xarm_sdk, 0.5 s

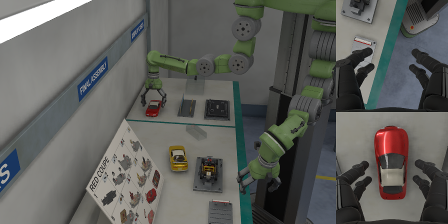R 315 -612 43, 7 8 -99, 70 -71 0, 90, tips 18 -53 147, 18 53 147, -18 53 147, -18 -53 147. L 513 278 122, -20 -34 -92, -87 49 1, 75, tips 18 46 147, 18 -46 147, -18 -46 147, -18 46 147. Base. Camera 1337 876 875, -54 -72 -44, -80 60 0
right.set_servo_cartesian([314.8, -611.6, 43.4, -179.8, -6.2, 44.7])
right.set_gripper_position(604)
right.move_thumb(18.4, -52.7, 146.6)
right.move_index(18.4, 52.8, 146.7)
right.move_middle(-18.4, 53.2, 146.8)
right.move_ring(-18.4, -53.0, 146.7)
left.set_servo_cartesian([513.2, 277.9, 122.4, 179.6, -22.9, -119.5])
left.set_gripper_position(509)
left.move_thumb(18.4, 45.7, 146.7)
left.move_index(18.4, -45.8, 146.8)
left.move_middle(-18.4, -46.0, 147.0)
left.move_ring(-18.4, 46.1, 146.9)
base.move(0.0, 0.0, 0.0)

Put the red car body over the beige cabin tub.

right.set_servo_cartesian([314.6, -611.4, 18.6, -179.9, -6.2, 44.7])
right.set_gripper_position(606)
right.move_thumb(18.4, -52.9, 146.5)
right.move_index(18.4, 53.1, 146.7)
right.move_middle(-18.4, 53.4, 146.8)
right.move_ring(-18.4, -53.3, 146.7)
left.set_servo_cartesian([513.2, 277.9, 122.4, 179.7, -23.0, -119.5])
left.set_gripper_position(510)
left.move_thumb(18.4, 45.5, 146.6)
left.move_index(18.4, -45.7, 146.7)
left.move_middle(-18.4, -46.4, 147.0)
left.move_ring(-18.4, 46.5, 146.9)
base.move(-0.1, 0.0, 0.0)
